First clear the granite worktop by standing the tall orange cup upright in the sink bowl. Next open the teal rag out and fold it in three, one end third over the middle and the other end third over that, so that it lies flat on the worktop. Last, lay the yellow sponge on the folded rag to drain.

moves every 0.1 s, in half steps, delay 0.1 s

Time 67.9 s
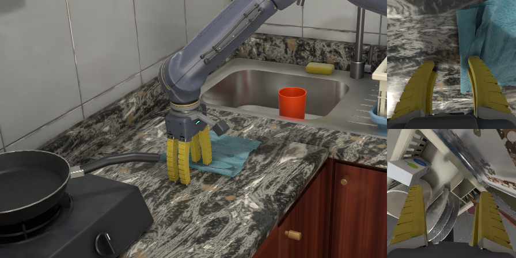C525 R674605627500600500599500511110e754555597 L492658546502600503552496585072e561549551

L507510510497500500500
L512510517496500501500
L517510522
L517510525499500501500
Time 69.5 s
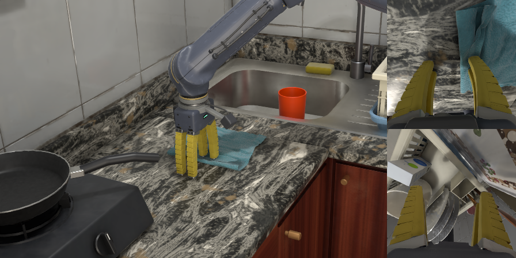C525 R674606627500600500599500511110e754555597 L496658552501600501553499585073e567550556

L500496500
L501484499
L506468506
L514454517
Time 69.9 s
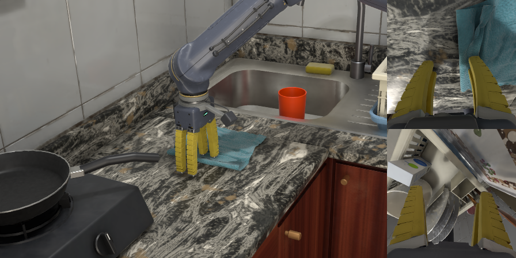C525 R674606627500600500599500511110e754555597 L497656552500600500553500585074e567549556

L524452526e533460512
L532458533
L532468533
L524478526
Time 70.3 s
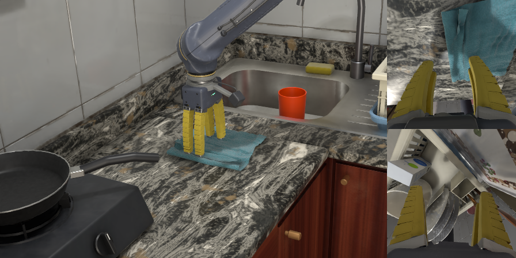C525 R674606627500600500599500511110e754555597 L502647558500600500553500585074e574542559

L513488515
hold
hold
L500500500
hold
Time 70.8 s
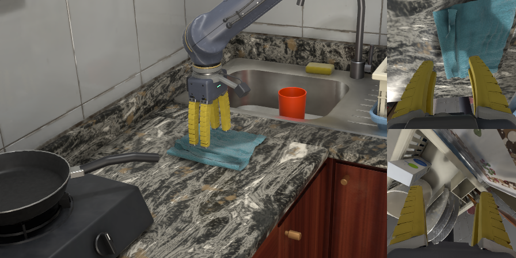C525 R674606627500600500599500511110e754555597 L504644561500600500552500585074e578540561

L501504499500500500460
L506510494503498500460
L508516491504498499460
L510518490504496499500
L510520490503496497500
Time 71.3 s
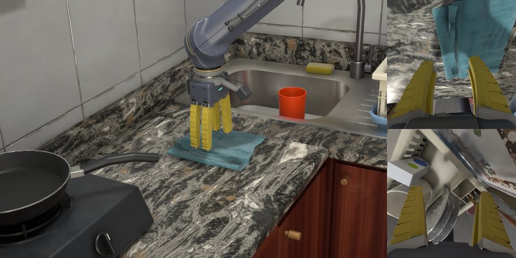C525 R674606627500600500599500511110e754555597 L505646560500600501552499585074e577540561

L511524486504496496460
L511526486506496497460e483498489
L511528489506496497461
L508526494
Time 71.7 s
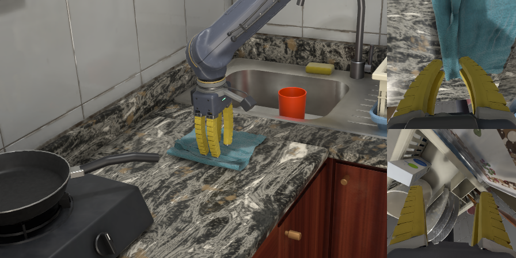C525 R674606627500600500599500511110e754555597 L508651557503600505549495587035e575540559

L503524494
L501522496
L501520499
L501518501
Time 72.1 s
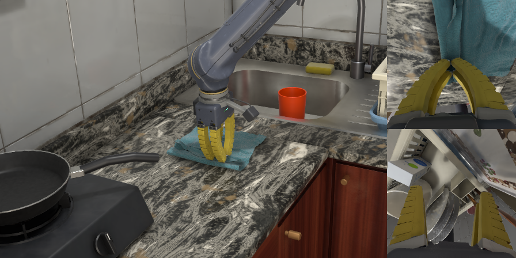C525 R674606627500600500599500511110e754555597 L509656556503600506548493587000e573543559

L500516500
L500512500
L500508500
hold
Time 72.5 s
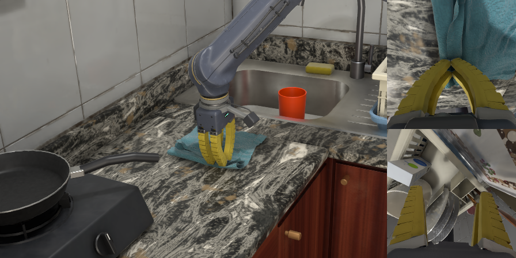C525 R674606627500600500599500511110e754555597 L509659556503600506548493587000e573545559

hold
hold
L501508499500500500540
L501508499500500500540
L500508500500500500540
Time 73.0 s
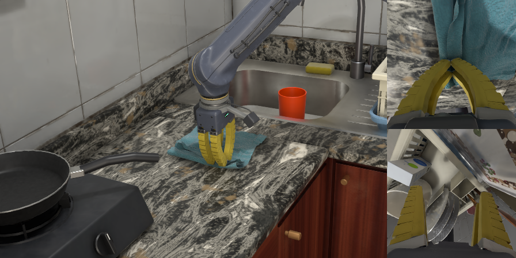C525 R674606627500600500599500511110e754555597 L509659556503600506548493587000e573545560

L500508500500500500540
L500510497500500500540
hold
hold
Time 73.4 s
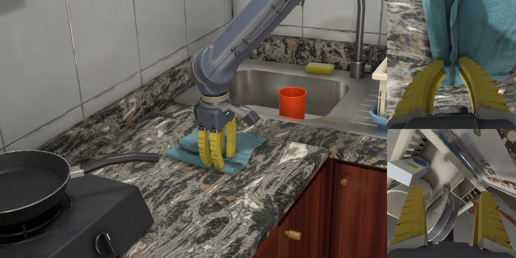C525 R674606627500600500599500511110e754555597 L509658557502600506548494587037e574545560

hold
hold
L503512500500498497500
L507510510499498499500
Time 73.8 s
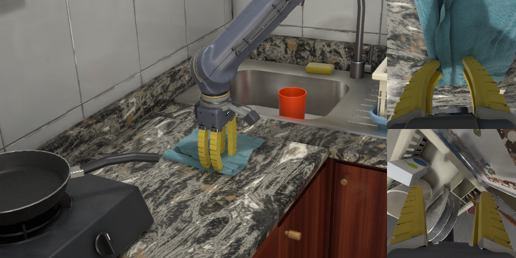C525 R674606627500600500599500511110e754555597 L509658557502600505549494587049e574545560

L510510515
L514510520499500499500
L513510521497500500500
L513510521
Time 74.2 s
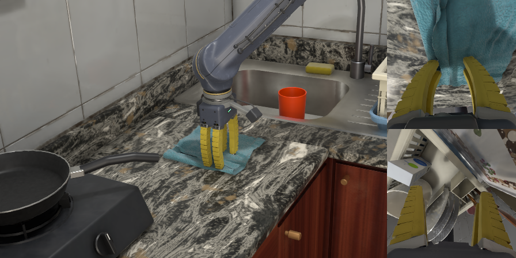C525 R674605627500600500599500511110e754555597 L510658558501600503548497588052e577546563

L510510515500500500500
hold
hold
hold
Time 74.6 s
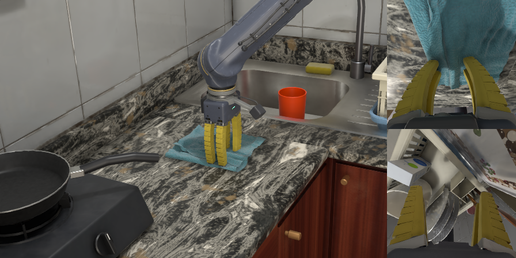C525 R674605627500600500599500511110e754555597 L512658562500600500548500588052e581548565

L503508503
L503506503
L503504503
hold
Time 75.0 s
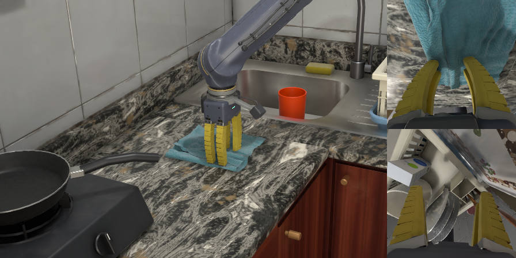C525 R674606627500600500599500511110e754555597 L512658562500600500548500588052e581548565

L501502501
L501500501
L501490501
L497476503
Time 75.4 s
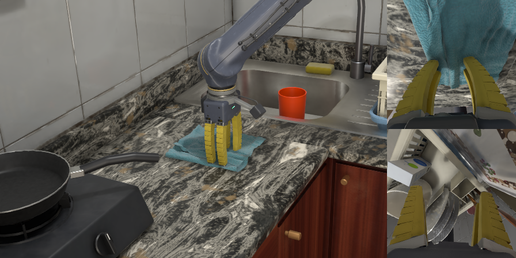C525 R674606627500600500599500511110e754555597 L512658562500600501548499588052e581547565

L490470504
L492482503
hold
hold
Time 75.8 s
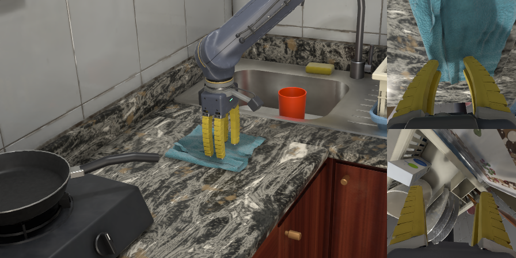C525 R674606627500600500599500511110e754555597 L511653562501600501548499588052e581545565

L490484504499500501500
L476470510
L464466520499500501500
L455472523
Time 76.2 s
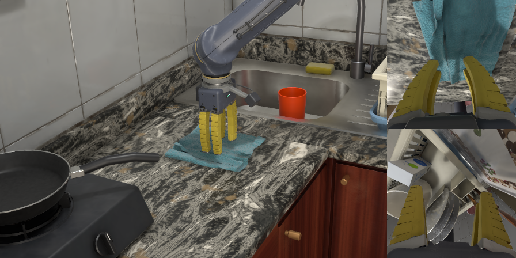C525 R674606627500600500599500511110e754555597 L509651563500600501548499588052e581544564

L461480520
L473486513
L487492507
hold
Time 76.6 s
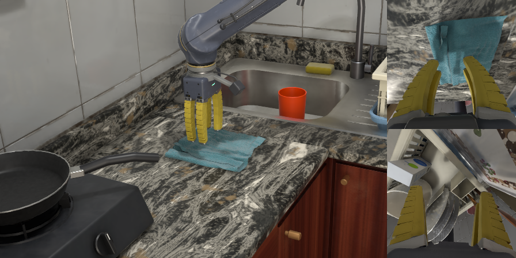C525 R674606627500600500599500511110e754555597 L501645567500600500548500588052e577547563

hold
hold
L486506503500502500475
L468514508e471522486
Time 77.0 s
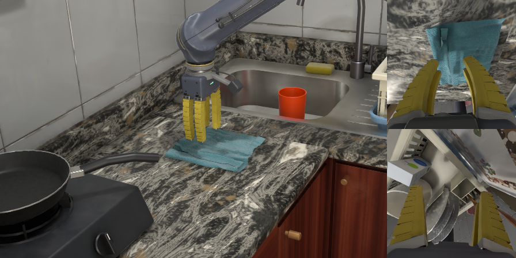C525 R674606627500600500599500511110e754555597 L500645568500600500548500588052e577547563

L449524509e454540478
L442528514500502500500e447554474
L452534512e456554477
L469538506
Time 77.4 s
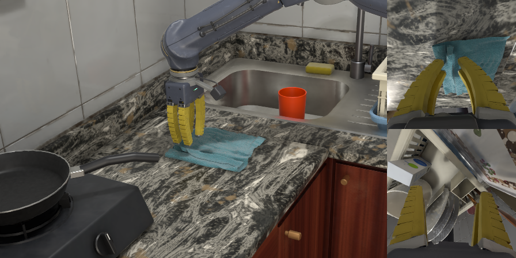C525 R674606627500600500599500511110e754555597 L490650570500600500549500587029e569555559

L487538502
L496532501
L499520501
hold
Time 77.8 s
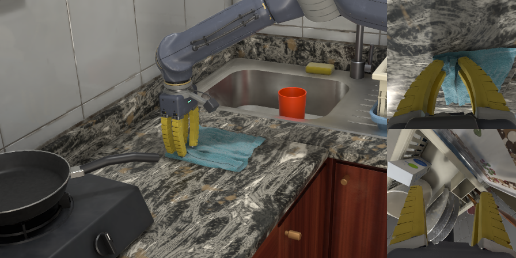C525 R674606627500600500599500511110e754555597 L487658571500600500549500587029e565563556

hold
hold
L503500503500500500490
L504502507500500500490
L506502511500500500490
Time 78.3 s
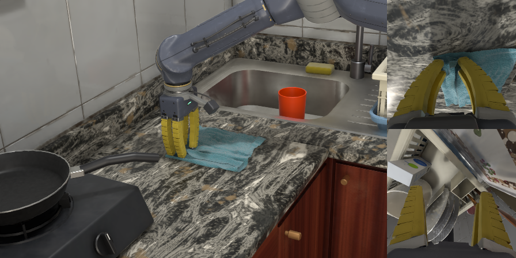C525 R674606627500600500599500511110e754555597 L487658571500600500549500587029e565564557

L506504511
L504502507500500500490
L503502503500500500490
L501502501500500500490
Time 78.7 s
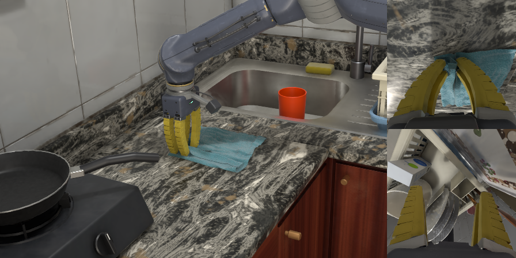C525 R674606627500600500599500511110e754555597 L488658573500600500549500587020e566564557

hold
hold
L500500500500502500494
L500500500500500500494
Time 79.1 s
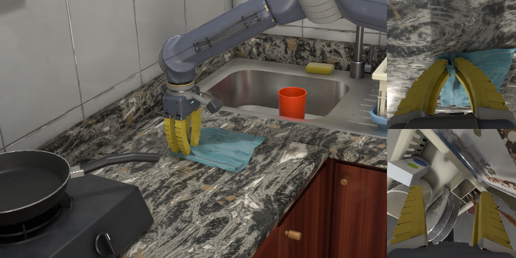C525 R674606627500600500599500511110e754555597 L488659573500600500549500587011e566564558

L500500500500500500494
L500500500500500500495
hold
hold
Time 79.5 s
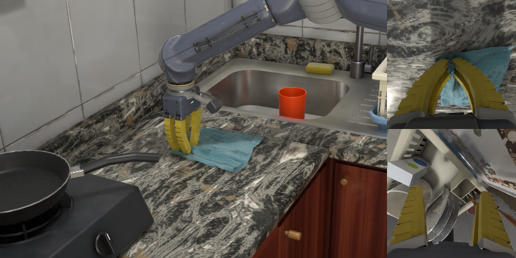C525 R674606627500600500599500511110e754555597 L488659573500600500550500587003e566564558

L499496501496500501500
L499492501490500504500
L501486501486500509500
L501482499480500512500
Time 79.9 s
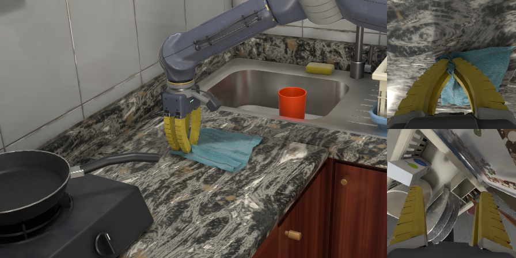C525 R674606627500600500599500511110e754555597 L488658573498600497550504587003e567565559

L500478497475500515500
L500476500472500515500
L501476501475500515500
L500480500479500513500
